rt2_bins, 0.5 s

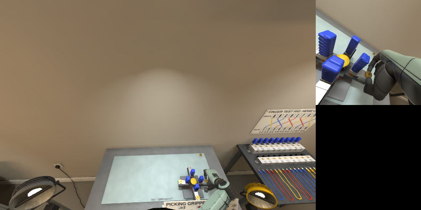R 481 -335 109, 0 0 -100, 100 -2 0, 7, tips 18 38 129, 27 74 131, 8 54 84, -14 50 75. Base. Camera 117 5 1071, 80 5 -60, 7 -100 0

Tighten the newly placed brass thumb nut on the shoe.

0 128 128 128 128 128 128 225 128 120 130 126 138 130 128 128 128 128 128 128 128 128 128
